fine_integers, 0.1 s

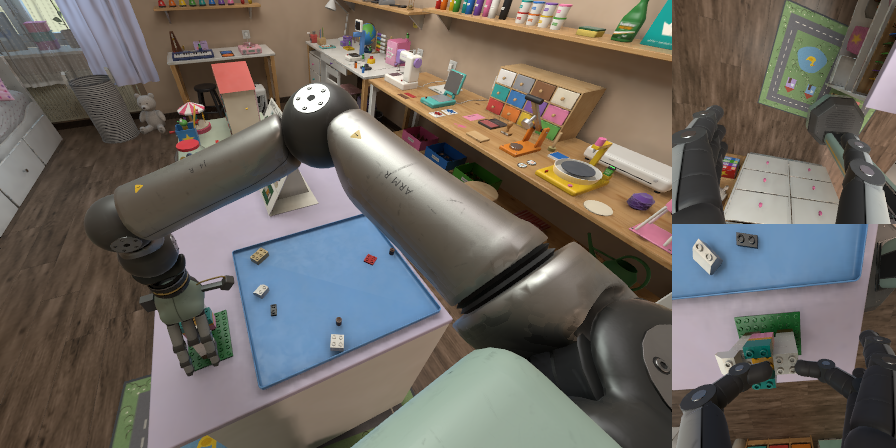R 506 59 122, 0 0 -100, -99 16 0, 22, tips 0 -21 128, 23 86 141, 0 18 130, -23 86 141. L 421 558 331, 0 0 -100, 0 -100 0, 126, tips 0 76 145, 23 -74 147, 0 -74 147, -23 -74 147. Base. Head -32 43. Camera 125 -39 675, 62 -38 -69, -52 -85 0
50562,5857,12206,-20310,23920,50,2182,0,-2110,12838,2303,8632,14062,0,1842,12997,-2303,8601,14094,42100,55802,33063,31389,2,-33,12610,0,7572,14487,2303,-7407,14654,0,-7407,14654,-2303,-7407,14654,0,0,0,-5499,7587

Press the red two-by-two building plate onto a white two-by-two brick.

50803,1191,12520,-19472,24625,46,2290,0,-2150,12851,2303,9832,13262,0,1939,12997,-2303,10100,13094,42129,55730,33085,31407,2,-19,12610,0,7572,14487,2303,-7407,14654,0,-7407,14654,-2303,-7407,14654,4,-4,-3,-5494,7587
